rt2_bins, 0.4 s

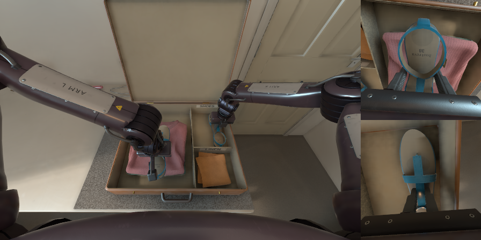R 569 -208 67, 11 0 -99, 0 -100 0, 16. L 365 87 167, 24 0 -97, 0 100 0, 58. Base. Head 0 52. Camera 132 -1 689, 62 0 -79, 0 -100 0

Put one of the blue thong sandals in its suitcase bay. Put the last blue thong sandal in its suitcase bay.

0 128 128 123 128 128 128 230 128 128 128 128 128 128 136 128 128 128 128 128
